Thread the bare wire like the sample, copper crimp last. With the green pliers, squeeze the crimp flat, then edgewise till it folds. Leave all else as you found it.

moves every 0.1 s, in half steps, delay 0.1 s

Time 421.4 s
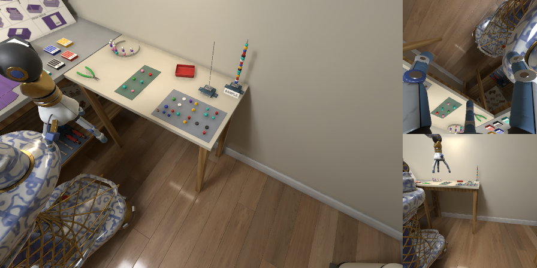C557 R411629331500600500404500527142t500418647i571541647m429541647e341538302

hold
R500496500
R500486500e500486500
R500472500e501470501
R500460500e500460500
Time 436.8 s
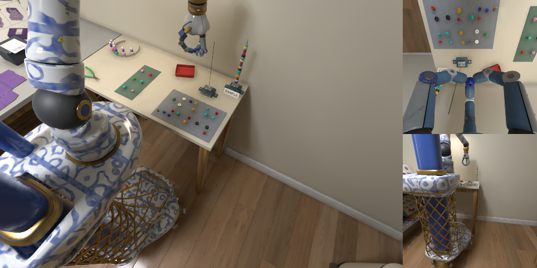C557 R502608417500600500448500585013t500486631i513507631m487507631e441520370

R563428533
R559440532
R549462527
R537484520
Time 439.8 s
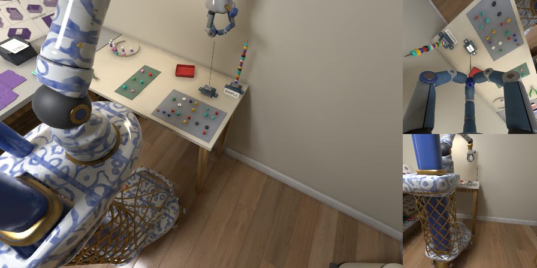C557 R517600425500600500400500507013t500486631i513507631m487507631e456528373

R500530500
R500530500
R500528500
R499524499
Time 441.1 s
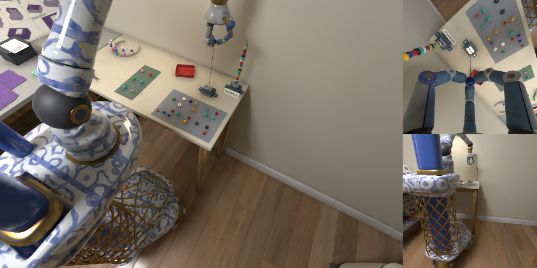C557 R517609425500600500400500507016t500484632i514508632m486508632e456529374

hold
hold
R500480497t500499500m499500500
R499464496m499501500
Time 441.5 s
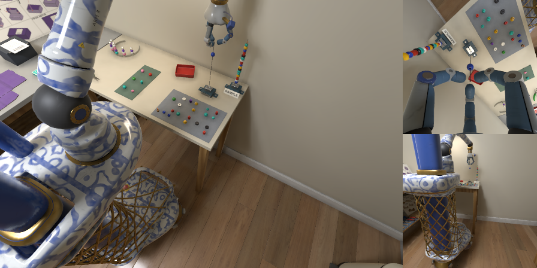C557 R517607425500600500400500507018t500483632i515508632m485508632e456528374

R492462486500502500500i501501500
R485472473500506500500t500499501
R476502467500506500500
R468538467500506500500
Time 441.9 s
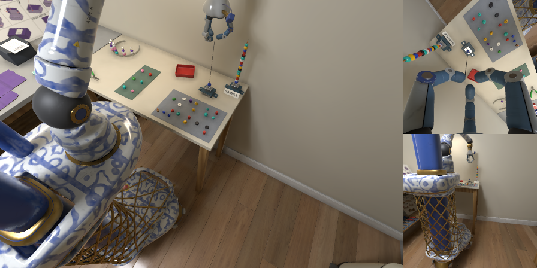C557 R514603420500600500401500510020t500482632i516509632m485509632e452523369

R462566470499512501500e473486493
R458580471499518501500i500500501m499500501e476492501
R455584474500520500500e480496503
R456586476500520500500e486500506
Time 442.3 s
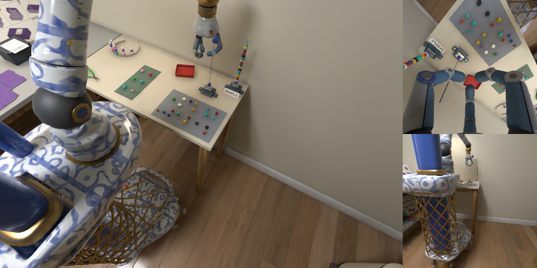C557 R505619414500600500402500522021t500482633i516509633m484509633e447521369

R458586477500518500500e491504511
R458588477500516500500e494508517
R456588478500516500500
R456588478500516500500
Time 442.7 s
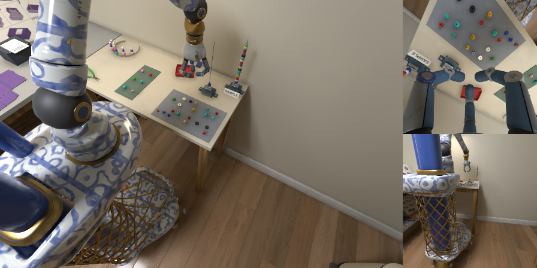C557 R495639408500600500406500534021t500482633i516509633m484509633e446523372

R458588477500516500500
R459586478500514500500
R462580478500514500500
R466572480500514500500
